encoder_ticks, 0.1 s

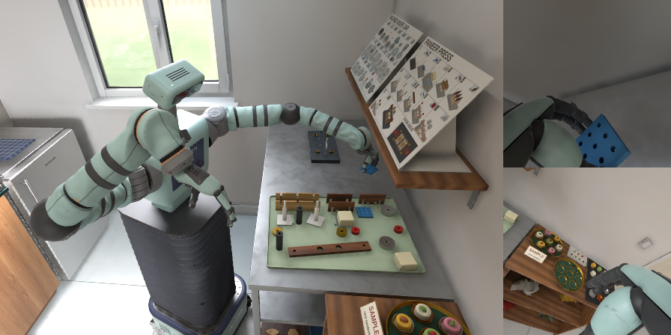R joints 113 92 -58 100 137 -118 77, 456 -327 436, -1 0 -100, 100 0 -1, 81, tips 13 -10 103, 18 89 104, 3 90 105. L joints 90 57 -96 44 96 -80 105, 661 498 89, 0 0 -100, -38 -92 1, 51, tips 13 -7 105, 20 -71 105, 6 -72 105. Torso joints 232. Base. Camera 773 -698 874, -41 71 -57, 88 48 -4
3335,3094,1390,3185,3604,705,2922,81,13,-10,103,18,89,104,3,90,105,3068,2697,960,2546,3142,1139,3240,51,13,-7,105,20,-71,105,6,-72,105,232,0,0,2048

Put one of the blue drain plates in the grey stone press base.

3337,3095,1390,3188,3605,703,2925,81,13,-10,103,18,89,104,3,90,105,3068,2700,960,2552,3142,1139,3242,37,13,-19,104,19,-64,105,6,-67,104,232,18,-18,2112
